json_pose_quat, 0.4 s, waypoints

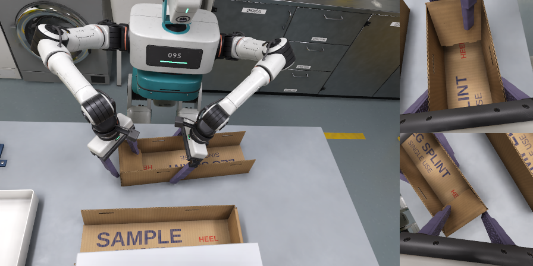R 540 -154 928, -2 22 -98, 79 -59 -15, 84. L 511 -5 876, 5 -41 -91, -99 -13 0, 120. Base. Camera 1046 -98 1775, -59 18 -79, 8 98 16
{"right": {"position": [0.540, -0.154, 0.928], "rotation": [0.104, -0.891, -0.440, -0.038], "gripper": 0.084}, "left": {"position": [0.511, -0.005, 0.876], "rotation": [0.139, 0.734, -0.646, 0.158], "gripper": 0.120}, "base": [0.000, 0.000, 0.000]}

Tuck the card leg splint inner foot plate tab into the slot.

{"right": {"position": [0.539, -0.176, 0.938], "rotation": [-0.010, -0.858, -0.513, 0.003]}, "left": {"position": [0.511, -0.005, 0.874], "rotation": [0.138, 0.734, -0.646, 0.156], "gripper": 0.115}}
